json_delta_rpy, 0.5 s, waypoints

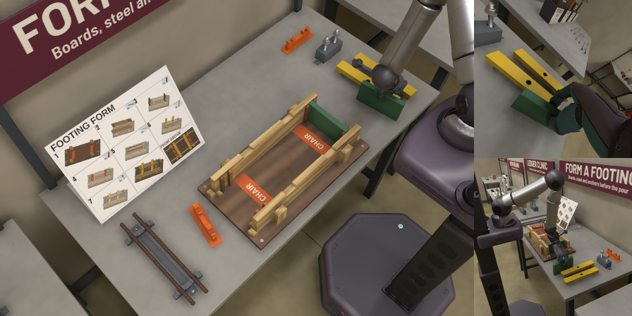R 361 -177 895, 0 0 -100, 13 -99 0, 13, tips 15 33 124, 22 61 125, 9 61 125, -10 40 61, -21 39 55. Base. Camera -44 867 2154, 38 -35 -85, -69 -72 -1

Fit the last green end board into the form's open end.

{"arm": {"position": {"x": 0.3, "y": 0.4, "z": 18.5}, "grip": 0.00, "thumb": {"thumb_x": 2.4, "thumb_y": 28.9, "thumb_z": -13.0}, "index": {"index_x": -0.6, "index_y": -14.9, "index_z": -6.0}, "middle": {"middle_x": -3.7, "middle_y": -15.0, "middle_z": -6.9}, "ring": {"ring_x": 0.0, "ring_y": 1.0, "ring_z": -3.0}, "little": {"little_x": -0.3, "little_y": 1.0, "little_z": -2.7}}, "base": {"forward": -0.2, "left": 0.6, "turn_left": 0.0}}
